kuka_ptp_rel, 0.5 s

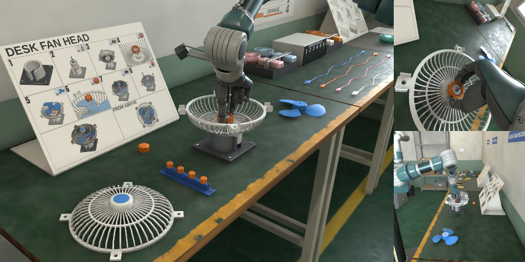R joints 109 16 -122 104 96 -97 171, 466 -74 93, 1 0 -100, 1 -100 0, 39, tips 15 18 125, 24 72 126, 6 72 126, -10 42 56, -22 42 51. Torso joints 629. Base. Camera 252 803 478, 28 -86 -43, -95 -32 2

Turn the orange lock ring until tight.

PTP_REL {A1 3.84, A2 10.33, A3 -3.83, A4 19.76, A5 -31.98, A6 14.22, A7 -34.78}
GRIP(51.5)
SET_thumb({thumb_x -0.2, thumb_y -3.5, thumb_z -0.6})
SET_index({index_x 0.1, index_y 7.0, index_z -0.9})
SET_middle({middle_x 0.0, middle_y 8.2, middle_z -0.8})
SET_ring({ring_x 0.2, ring_y -2.2, ring_z 6.2})
SET_little({little_x -0.2, little_y -1.8, little_z 3.9})
SET_torso({t1 0.8})
